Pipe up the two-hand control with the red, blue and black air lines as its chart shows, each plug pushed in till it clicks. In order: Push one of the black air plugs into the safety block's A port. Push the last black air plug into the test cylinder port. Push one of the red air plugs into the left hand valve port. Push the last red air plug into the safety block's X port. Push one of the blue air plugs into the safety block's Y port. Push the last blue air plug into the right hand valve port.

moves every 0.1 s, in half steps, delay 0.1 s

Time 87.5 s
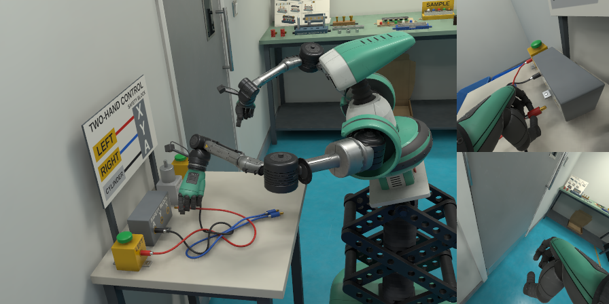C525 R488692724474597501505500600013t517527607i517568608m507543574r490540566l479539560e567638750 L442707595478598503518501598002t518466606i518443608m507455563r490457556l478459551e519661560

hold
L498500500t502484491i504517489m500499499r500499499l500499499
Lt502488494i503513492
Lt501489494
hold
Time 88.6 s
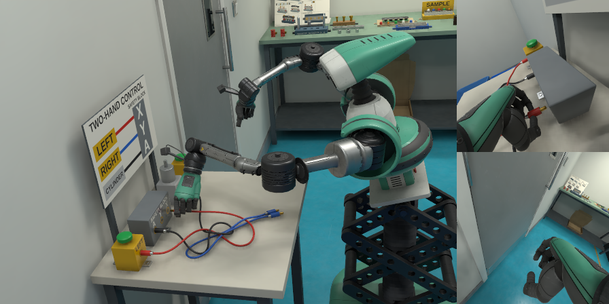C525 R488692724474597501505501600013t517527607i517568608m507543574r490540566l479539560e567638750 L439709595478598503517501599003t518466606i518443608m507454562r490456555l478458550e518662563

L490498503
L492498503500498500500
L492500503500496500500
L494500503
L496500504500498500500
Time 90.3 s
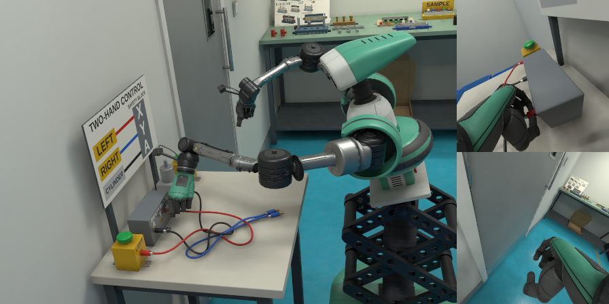C525 R489692724474597501505500600013t517527607i517568608m507543574r490540566l479539560e567638750 L434709596479598503513500599001t516465605i518443607m507455563r490457556l478458551e516662569

L485502506
hold
hold
hold
L494500503t503487494i503514492
L498500500t500500501i500501500e500490496
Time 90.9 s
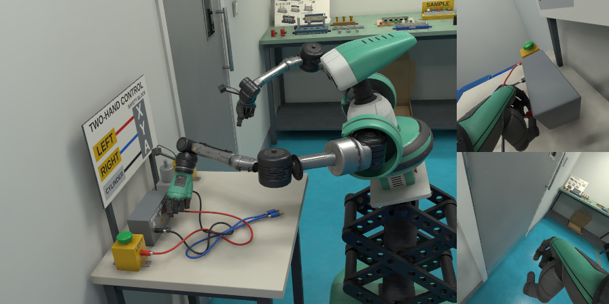C525 R489692724474597501505500600013t517527607i517568608m507543574r490540566l479539560e567638750 L433709596479598502513500599001t515465605i518442607m507455563r490457556l478458551e515662571

L498500500t500501500i500500499
Lt500502499i500500499
L500502500t500502499i500500499
L502500500t500503500i500499500
L504494500t501508502i499492500m500501504r500500503l500500502
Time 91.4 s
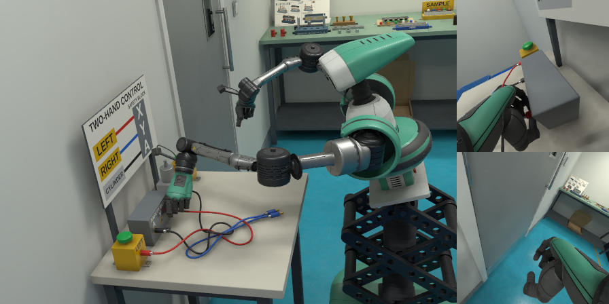C525 R488692724474597501505501600013t517527607i517568608m507543574r490540566l479539560e567639750 L433709596479598503514500599005t515467605i518440608m507455563r490457556l478458551e515661570

L504488500t502508502i499491500m500501506r500501504l500501503
L506480499500502500500t502503501i500495500m500500506r500502507l501502506
L512476497500506500500m499500506
L519472494500512502500i500501500m499500505r500499503l500500503
L523472495500518502500m500500504r500500502l500500502
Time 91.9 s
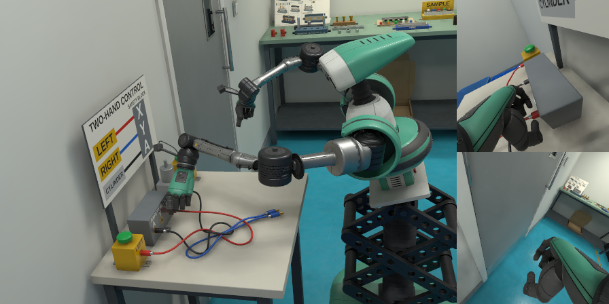C525 R488692724474597501505501600013t517527607i517568608m507543574r490540566l479539560e567639750 L435705596479598503517500599015t517474607i518432608m506456571r490459563l479461557e516660568

L527476495500526500500m500500502
L529480495500532500500r500501502
L533484494500536500500l500500501
L535488494500536500500
L533490494500538500500
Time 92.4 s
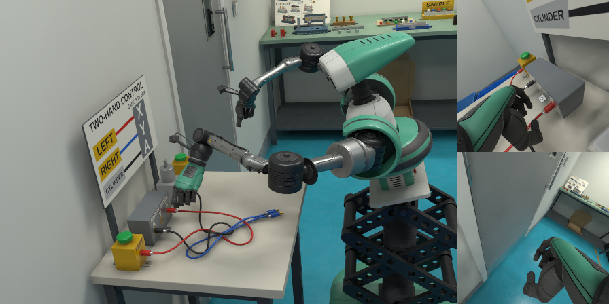C525 R488692724474597501505501600013t517527607i517568608m507543574r490540566l479539560e567639750 L443700595480598509543501590014t517473607i517433608m506456574r490459566l479461559e523658555

L533490494500538500500e539500446
L533488494502538500500e538498452
L535488496502538500500e542502451
L535490494500538500500e542506455
L533490494500538500500e541508459
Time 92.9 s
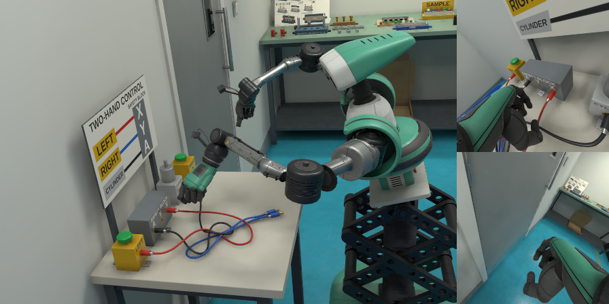C525 R488692724474597501505501600013t517527607i517568608m507543574r490540566l479539560e567638750 L452697594484597516572500570014t517473607i517433608m506456574r490459566l478461559e533659541

L531488496502538500500e541508463
L533490496502538500500e545508461
L533488494500538500500
L535488494500538500500
L535490496502538500500
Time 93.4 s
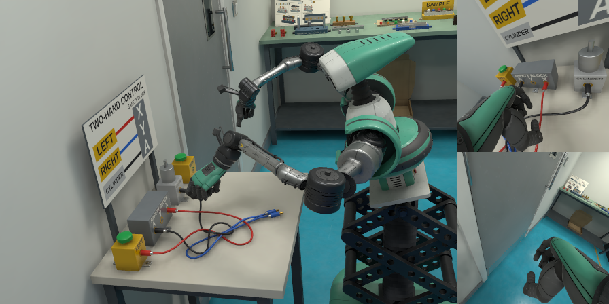C525 R488692724474597501505501600013t517527607i517568608m507543574r490540566l479539560e567639750 L461695593491597521592500540014t517473607i517433608m506456574r490459566l478460559e545661531

L533490496502538500500
L533492496500538500500
L533494496500538500500
L533496494500538500500
L533498494500538498500
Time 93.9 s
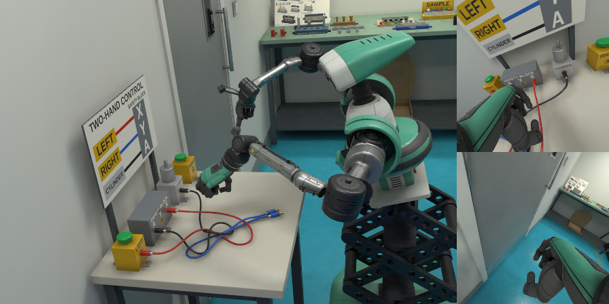C525 R488692724474597501505501600013t517527607i517568608m507543574r490540566l479539560e567639750 L471693592498597523600501506014t517473607i517433608m506456574r490459566l478461559e555664525

L533500496502538498500
L535502496502538500500
L535504496500540500500
L533504496500540498500
L533504496500538498500
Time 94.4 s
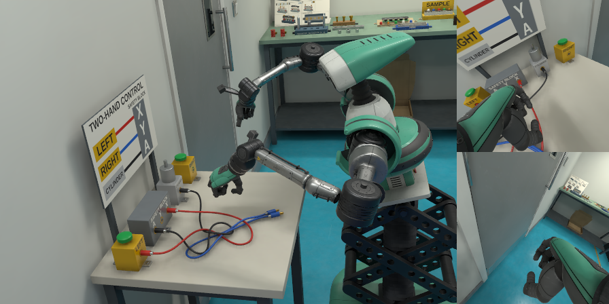C525 R488692724474597501505501600013t517527607i517568608m507543574r490540566l479539560e567639750 L480693592507597523595500470014t517473607i517433608m506456574r490459566l478460559e564666521

L535504496500538500500
L535504496500538500500
L535504496500538498500
L533506496500538498500
L532506498500538500500
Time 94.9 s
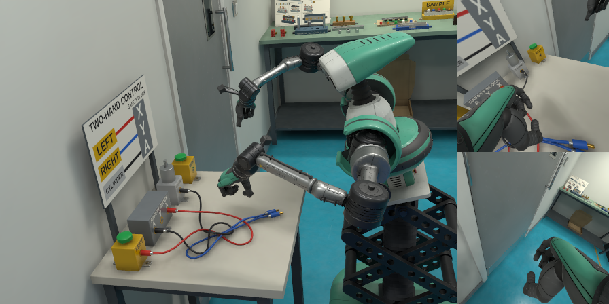C525 R488692724474597501505501600013t517527607i517568608m507543574r490540566l479539560e567639750 L490695591515597519579500439014t517473607i517433608m506456574r490459566l478460559e568667520

L534504498500538500500
L534504498500540498500
L535504496500540498500
L535504496500538498500
L532504498500536498500
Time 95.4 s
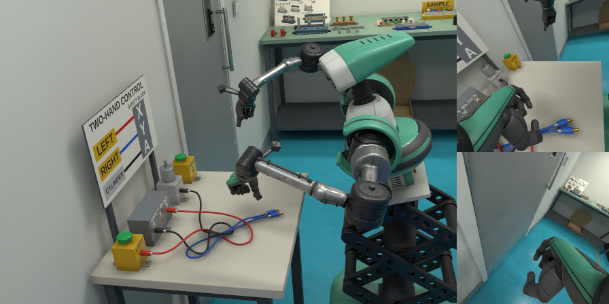C525 R488692724474597501505501600013t517527607i517568608m507543574r490540566l479539560e567639750 L499696590522597513552500415014t517473607i517433608m506456574r490459566l478460559e569667520

L532504498500534498500
L528504499500530500500
L522504499500524500500
L514502500498518498500
L508500499498510498500
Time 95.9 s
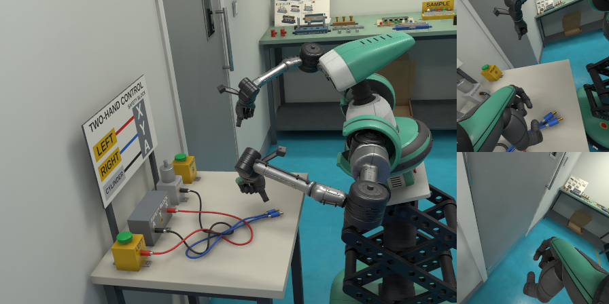C525 R488692724474597501505501600013t517527607i517568608m507543574r490540566l479539560e567639750 L507697589525597507527500404014t517473607i517433608m506456574r490459566l478460559e568667520

L504500498500504500500
hold
hold
hold
L504500500500506502500
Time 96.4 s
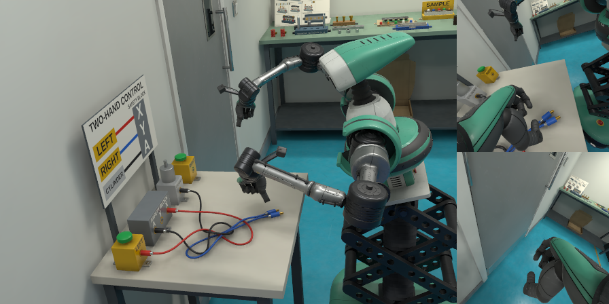C525 R488692724474597501505500600013t517527607i517568608m507543574r490540566l479539560e567639750 L507697589525597506524499403014t517473607i517433608m506456574r490459566l478460559e567667520

L508504501499512506500
L514508502499518512500
L520510502498526516500
L524510503498530516500
L524512501500532518500
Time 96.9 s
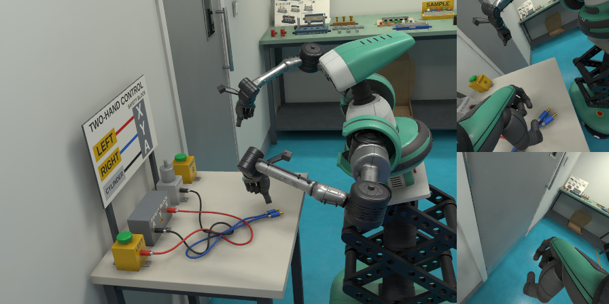C525 R488692724474597501505501600013t517527607i517568608m507543574r490540566l479539560e567639750 L510699589516599501507500400014t517473607i517433608m506456574r490459566l478460559e569667520

L522512501502532518500
Re500500502 L522512501502530516500e514512498
L522514501502530516500
L522518501504528517500
L518534500503520510500
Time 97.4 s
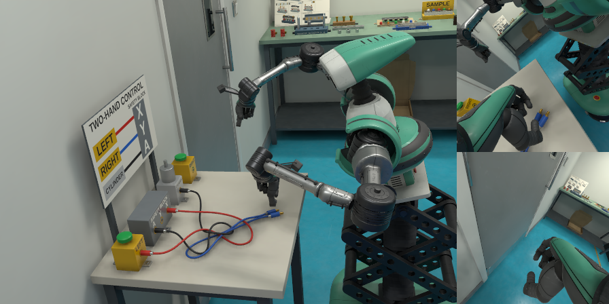C525 R488692724474597501505501600013t517527607i517568608m507543574r490540566l479539560e567639750 L516703590500600500479500402014t517473607i517433608m506456574r490459566l478460559e572669519

L512542499501512506500
L508540501502506502500
L504530500
L502516500
hold
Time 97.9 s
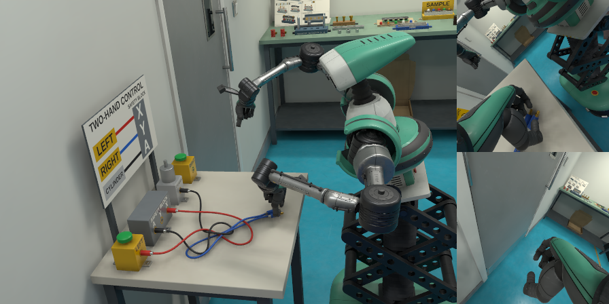C525 R488692724474597501505501600013t517527607i517568608m507543574r490540566l479539560e567639750 L518712590496600502471501404014t517473607i517433608m506456574r490459566l478460559e576670519

hold
hold
L500510500
L502520498
L502520498
L500512498
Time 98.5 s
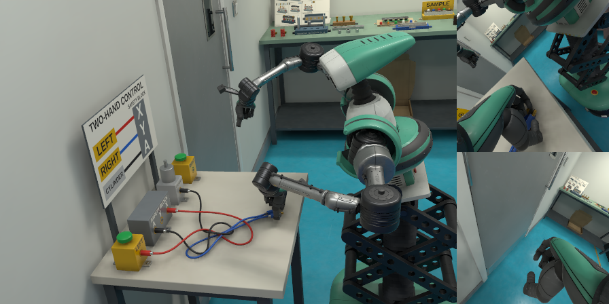C525 R488692724474597501505501600013t517527607i517568608m507543574r490540566l479539560e567639750 L518715590496600502471500404014t517473607i517433608m506456574r490459566l478460559e576670519

L500506496
L499502490
L500500484500496500500
L499498478500494500500
L497498475500490500500
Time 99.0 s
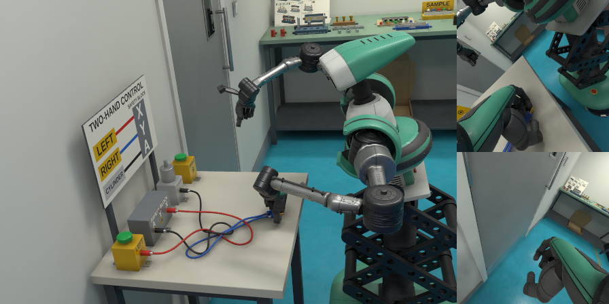C525 R488692724474597501505501600013t517527607i517568608m507543574r490540566l479539560e567639750 L518717587496600502473501404014t517473607i517433608m506456574r490459566l478460559e578671519

L495500477500484500500
L488500480498480500500
L484498484498478500500
L481500492498480498500
L482500500499484492500i500501500
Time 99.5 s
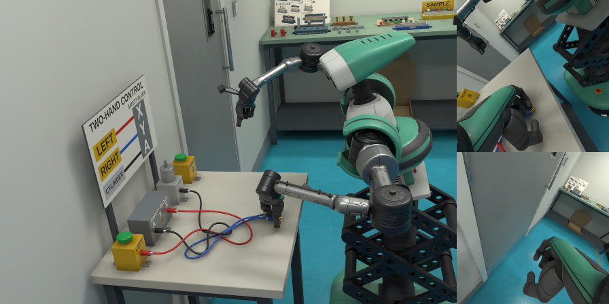C525 R488692724474597501505501600013t517527607i517568608m507543574r490540566l479539560e567639750 L515717582496600500489500401014t517473607i517433608m506456574r490459566l478460559e583671518

L485500506500486486500
L489502509500490482500
L493502509498494482500
L495502505498496484500
hold
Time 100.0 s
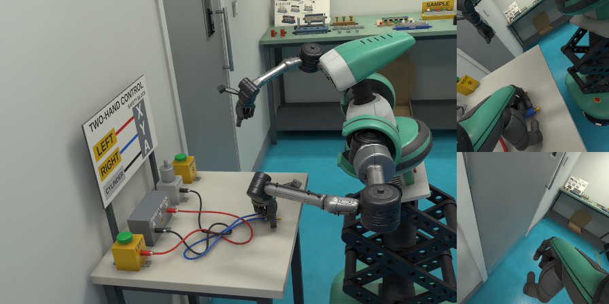C525 R488692724474597501505500600013t517527607i517568608m507543574r490540566l479539560e567639750 L513717584510599500498500400014t517473607i517433608m506456574r490459566l478460559e576670519

hold
hold
hold
hold
L496498504502500504500
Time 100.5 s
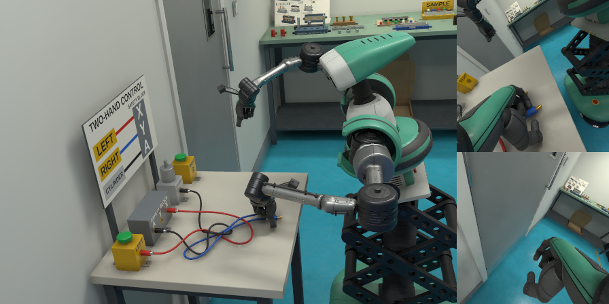C525 R488692724474597501505501600013t517527607i517568608m507543574r490540566l479539560e567639750 L513717584513599500499500400014t517473607i517433608m506456574r490459566l478460559e575669519

L493498505501500506500
L491498505
L491500505500500498500t500497500i500503500
L496502504498500496500t500495500i500505500
L498502500498500496500i500505500
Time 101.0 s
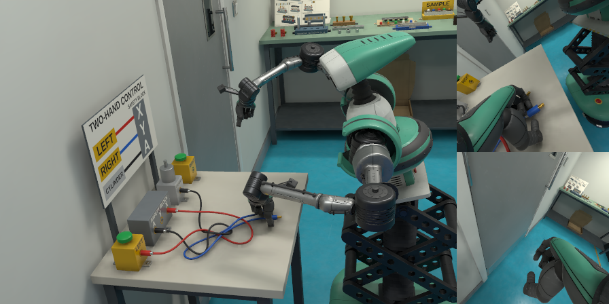C525 R488692724474597501505501600013t517527607i517568608m507543574r490540566l479539560e567639750 L511717585511599500499500400011t517472607i517435608m506456574r490459566l478460559e573669519

Li501505500
Lt501498500i501505500
Li501505500
Lt500497500i500501500
Lt501492495i502509494m500500499r500500499l501500499
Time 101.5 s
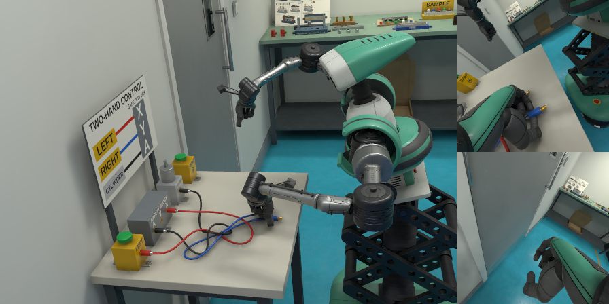C525 R488692724474597501505501600013t517527607i517568608m507543574r490540566l479539560e567639750 L511717585513599500499500400004t518468607i519441609m506456574r490459566l478460559e572669519

Lt502482488i504518487m500500497r500500497l500500497
Lt503475483i505524481l501500497
Li505523483m500500497r500500497
Lt503476485i506525483m500500497r500500497l501499498
Li506525482m500500497l500500498
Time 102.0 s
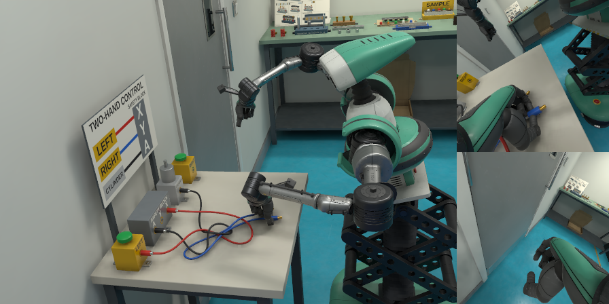C525 R488692724474597501505501600013t517527607i517568608m507543574r490540566l479539560e567639750 L511717585513599500499500400000t518465605i519442607m506456570r490460562l479460556e572669519

Li506525481m500500497r500500497l500500498
hold
L500498500m500500497r499499497l500499498
L500492500500498498500
L500486500500496498500i506525480m500500497l500499498
L498478502500490500500m500499498r500499498
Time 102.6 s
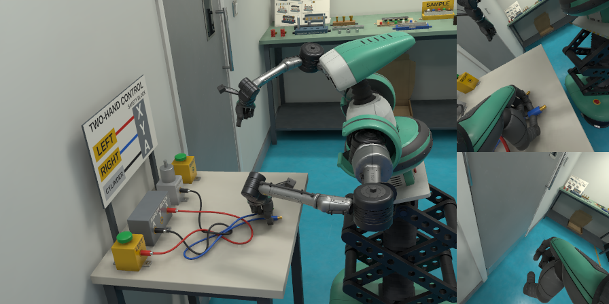C525 R488692724474597501505501600013t517527607i517568608m507543574r490540566l479539560e567639750 L511717585513599500499500400000t518464605i518442608m506456565r490459558l479459553e572669519

L496470504500486502500
L495464507500480502500
L495462509500472500500
L494468513500468500500e515506496
L494476517500466500500e513508495
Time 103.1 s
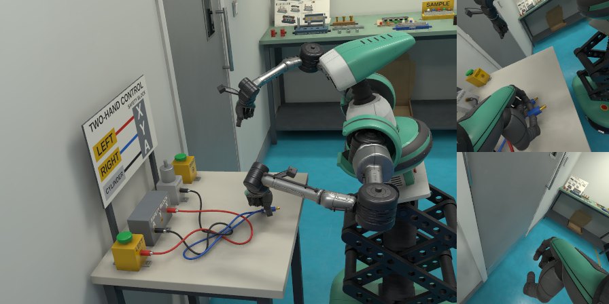C525 R488692724474597501505501600013t517527607i517568608m507543574r490540566l479539560e567639750 L509709586513599502515500401001t518464605i518442608m506455563r490458556l478459551e575669519

L493480521500464500500e510504499
L495482524500462500500e510502499
L495484524498462502500
L495486522498462502500
L495484522500462500500
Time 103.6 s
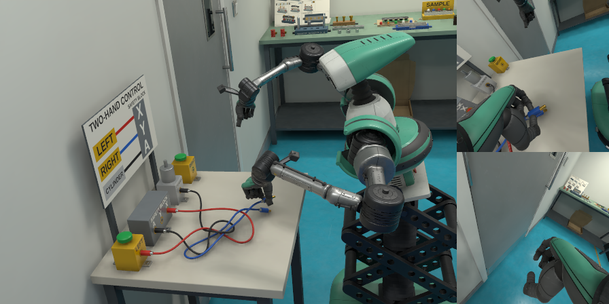C525 R488692724474597501505500600013t517527607i517568608m507543574r490540566l479539560e567639750 L508704592512599505547499412001t518464605i518442608m506455563r490458556l478459551e577670519

L495486522500462500500
L491486521498462500500
L489488521498462500500
L484490516500462500500
L482492514500462500500
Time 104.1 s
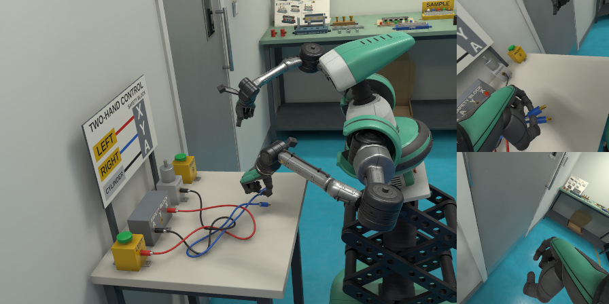C525 R488692724474597501505500600013t517527607i517568608m507543574r490540566l479539560e567639750 L505700597510599507575497434001t518464605i518442608m506455563r490458556l478459551e576669519

L478492512500462500500
L477492511498462500500
L477494511498462500500
L477494511498462500500
L477494511500462500500
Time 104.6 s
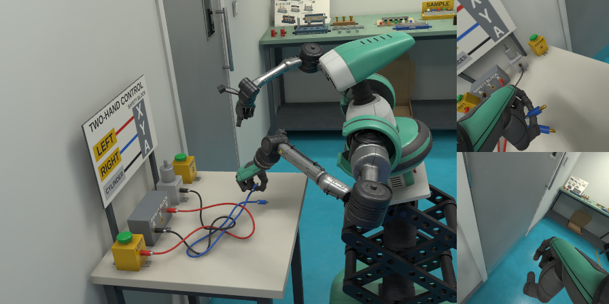C525 R488692724474597501505500600013t517527607i517568608m507543574r490540566l479539560e567639750 L499699600507599509593497464001t518464605i518442608m506455563r490458556l478459551e568667520

L475494511500462500500
L475494511498462500500
L477494511498462498500
L477494509500464498500e453484521
L475496505500464500500e459484523
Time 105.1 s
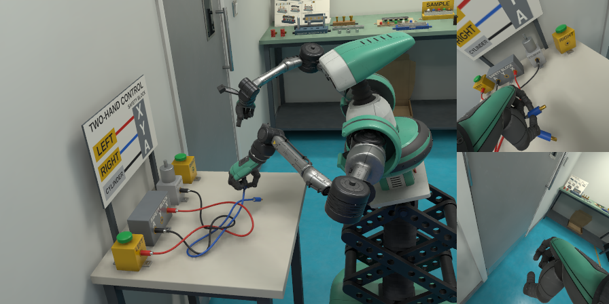C525 R488692724474597501505500600013t517527607i517568608m507543574r490540566l479539560e567639750 L492697603505599510600496499001t518464605i518442608m506455563r490458556l478459551e556664524

L472496501498462500500e457484525
L468498496498462498500
L465498490500462498500
L465498486500462498500
L464500482498462498500
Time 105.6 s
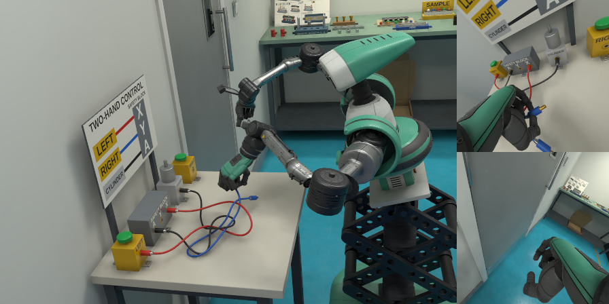C525 R488692724474597501505501600013t517527607i517568608m507543574r490540566l479539560e567639750 L484697603502599512594494533001t518464605i518442608m506455563r490458556l478459551e546661530

L462500479498462498500t503477485i506525479r500499499l500499499
L462502477498462498500
L462500477500464498500
L462500477500464498500
L462502477500462500500
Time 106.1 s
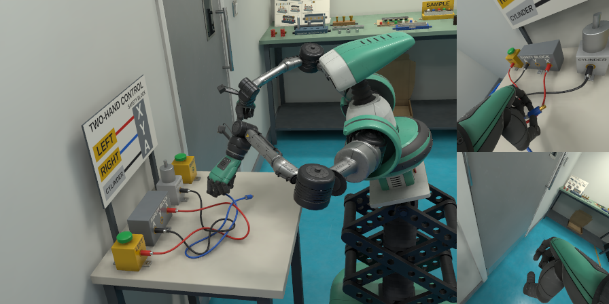C525 R488692724474597501505501600013t517527607i517568608m507543574r490540566l479539560e567639750 L474697597500599512577492564001t518464605i518442608m506455563r490457555l478458551e538660536

L465504476498462500500
L467506470500462498500e482494520
L470508466500462498500e486494516
L472510462500464498500
L474512461500464498500
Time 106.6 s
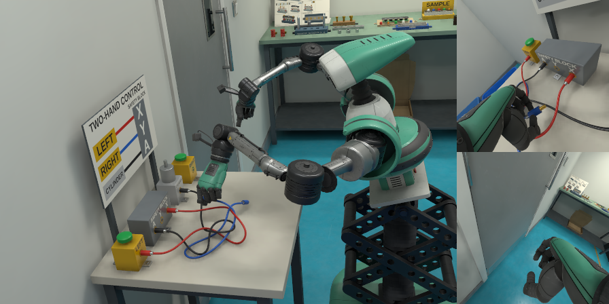C525 R488692724474597501505501600013t517527607i517568608m507543574r490540566l479539560e567639750 L464698589497599511550491586001t518464605i518442608m506455563r490457555l478458551e533659541

L476512461500466498500
L480510467500472500500
L483508472500476500500
L488504480500484500500
L493502489500490500500
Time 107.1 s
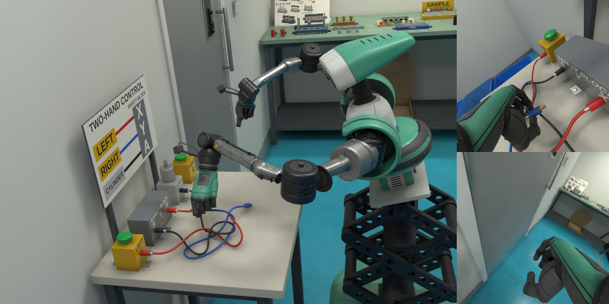C525 R488692724474597501505501600013t517527607i517568608m507543574r490540566l479539560e567639750 L458701580496599511523490597001t518464605i518442608m506455563r490457555l478458551e530660544

hold
hold
hold
hold
hold
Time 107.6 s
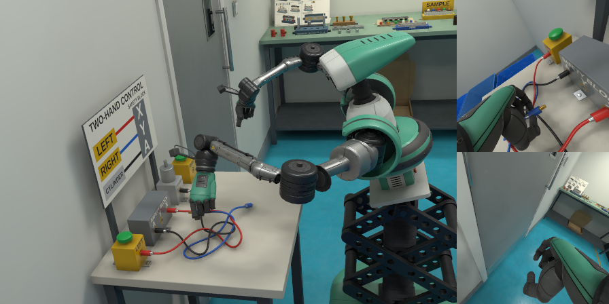C525 R488692724474597501505501600013t517527607i517568608m507543574r490540566l479539560e567639750 L458702578495599511518490598001t518464605i518442608m506455563r490457555l478458551e530660544

hold
L486502500502500500500
L469504504
L448510510500498502500t503477486i506526478
L432516514500498502500e466496550
L432524514502498502500
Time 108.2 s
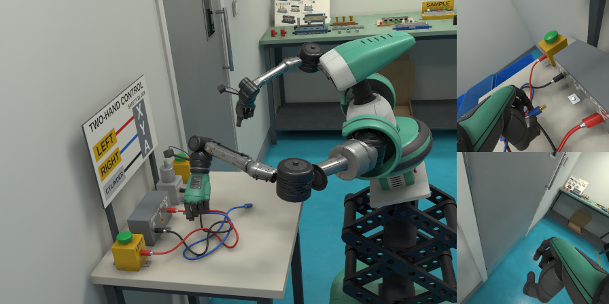C525 R489692724474597501505500600013t517527607i517568608m507543574r490540566l479539560e567639750 L451703579494599511518490598001t518464605i519442608m506455563r490457555l478458551e526660548

L444526514
L465524508
L483514504
L494506501
L498502502500500502500
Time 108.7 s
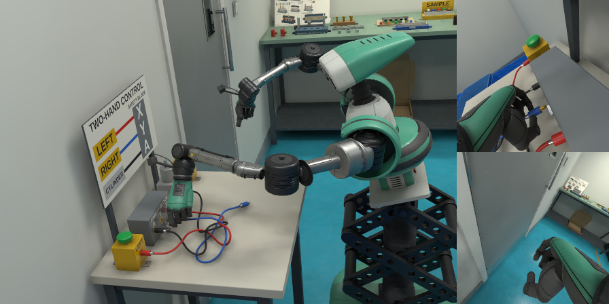C525 R488692724474597501505501600013t517527607i517568608m507543574r490540566l479539560e567639750 L439709581494599512517489598001t517464605i519442608m506455563r490457555l478458551e520662559

hold
hold
hold
L498498500
L494498499
L492498501498500500500
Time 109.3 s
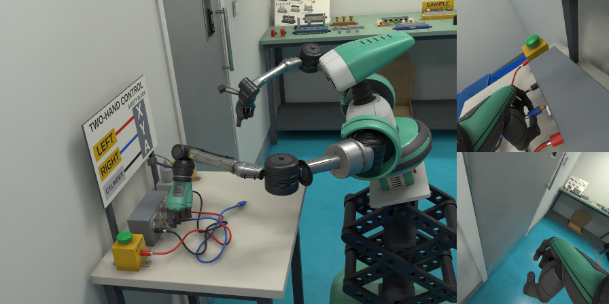C525 R488692724474597501505501600013t517527607i517568608m507543574r490540566l479539560e567639750 L438709581493599512517489598001t517464605i519442608m506455563r490457555l478458551e520662559

L490498503
L489498505
L490500503
L490500503500498500500
L490500503
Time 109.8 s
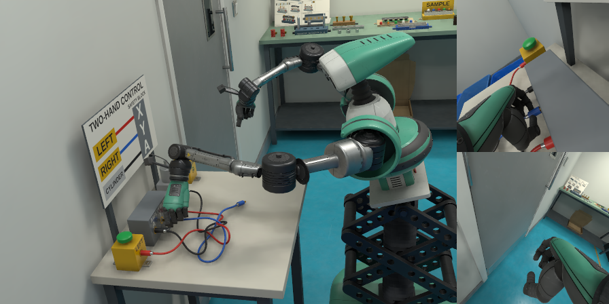C525 R488692724474597501505501600013t517527607i517568608m507543574r490540566l479539560e567639750 L435709582493599511517490598001t517464605i519442608m506455563r490457555l478458551e518662562

L494498503
L496500502
L496500502
hold
hold
L496500502500500502500
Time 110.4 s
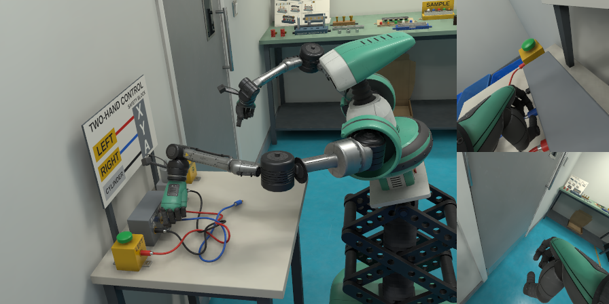C525 R489692724474597501505500600013t517527607i517568608m507543574r490540566l479539560e567639750 L434709582493599511516490598001t517464605i519442608m506455563r490457555l478458551e518662564

L494500501
L490500503502500502500
L485500504502500502500
L483500506
L481500506
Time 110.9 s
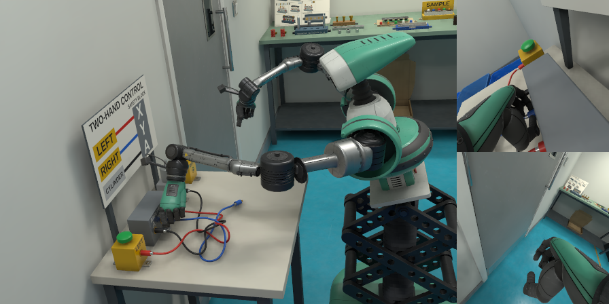C525 R489692724474597501505500600013t517527607i517568608m507543574r490540566l479539560e567639750 L432709582491599511515490598001t516464605i519442608m506455563r490457555l478458551e517662565

L481500508
L483502508t507476483i506525480
L485502508
hold
hold
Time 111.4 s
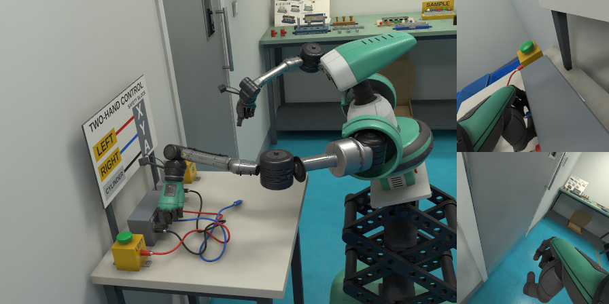C525 R489692724474597501505500600013t517527607i517568608m507543574r490540566l479539560e567639750 L431708582491599511515490598000t513464605i518442608m506455563r490457555l478458551e516662567

L489502507
L495502505
L505502505
L512502503
L512502503
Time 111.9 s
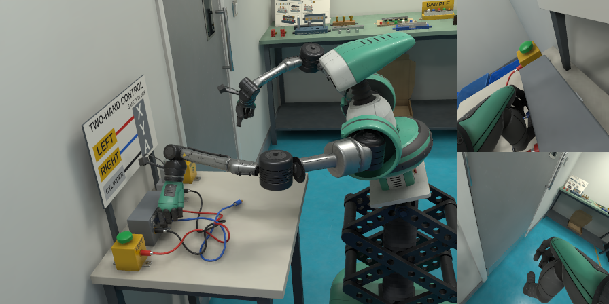C525 R489692724474597501505500600013t517527607i517568608m507543574r490540566l479539560e567639750 L431709583490599511515490598000t515464605i518442608m506455563r490457555l478458551e517662566

hold
L505502505
L502502504
L495502505t504477484
L491502505
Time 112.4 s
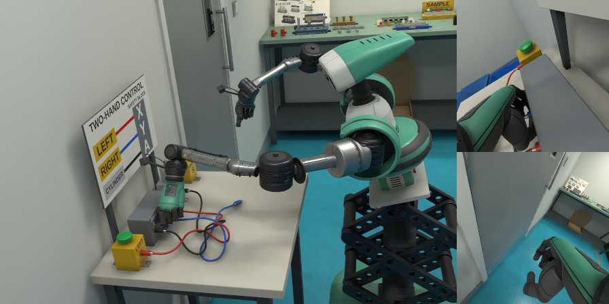C525 R488692724474597501505500600013t517527607i517568608m507543574r490540566l479539560e567639750 L431709583491599511515490598000t517464605i519442608m506455563r490457555l478458551e517662566

L489502507
L487502507
hold
hold
hold
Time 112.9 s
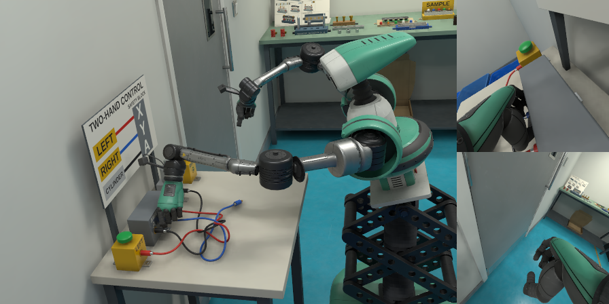C525 R489692724474597501505500600013t517527607i517568608m507543574r490540566l479539560e567639750 L430709583491599511515490598000t514464605i518442608m506455563r490457555l478458551e516663568

L496500502t503487493i503515492
L498500500t501500500i500501500
L498500500t500501500i500499500
Lt500502499i500499499
L500502500t500502500i500500499
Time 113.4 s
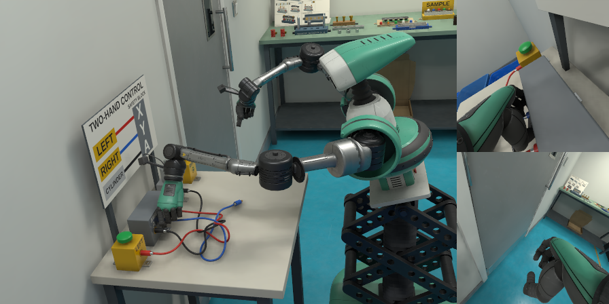C525 R489692724474597501505501600013t517527607i517568608m507543574r490540566l479539560e567639750 L430708583491599511516490598003t514465605i518439609m506455563r490457555l478458551e516662567

L502500500t500503500i500499499
L502494500t501508502i499493499m500501504r500501502l500502503
L504488498t502508502i499492500m500501507r500502506l500501503e502488498
L506480499500502500500t503504501i500495500m500501507r500501504l501502506
L510474497500506502500t502500500i500499500m500500506r500501507l501501503
